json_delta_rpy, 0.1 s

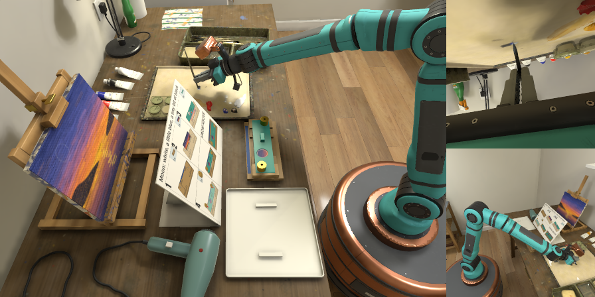R 745 -559 58, 83 -31 -47, 35 94 0, 5. Base. Camera 811 361 763, -10 -62 -78, -98 21 -4

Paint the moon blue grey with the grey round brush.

{"arm": {"position": {"x": 0.6, "y": 1.7, "z": 0.0}, "grip": 0.00}}
